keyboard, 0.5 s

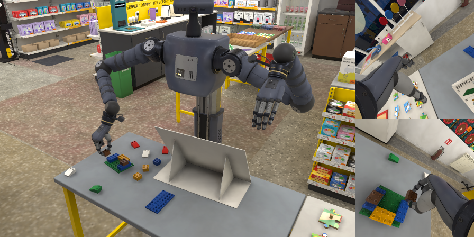R -385 827 1282, 11 99 -1, -72 8 -69, 15, tips 16 26 124, 19 66 126, 7 45 63, -10 42 56, -22 42 51. L 275 464 908, 0 100 0, 56 0 83, 96, tips 15 12 123, 21 -106 124, 4 -106 125, -13 -107 122, -28 -104 102. Base. Camera 907, -1 45 89, 100 2 0

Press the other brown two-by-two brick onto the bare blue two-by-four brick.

R> d16 f18 w25 i1 e3 l4 x15 thumb 2 -1 0 ring 0 1 -1
